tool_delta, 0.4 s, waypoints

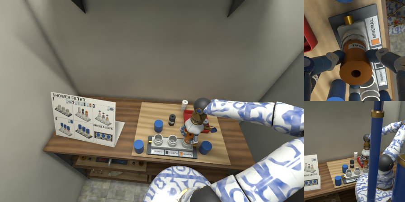R 209 670 359, -1 100 0, -78 -1 -63, 34, tips 0 -23 146, 22 13 146, -22 13 146. Base. Head 5 47. Camera 820, 0 73 68, 100 0 0

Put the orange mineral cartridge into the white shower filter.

R500500516500500500485t500514494i481490491m517491492
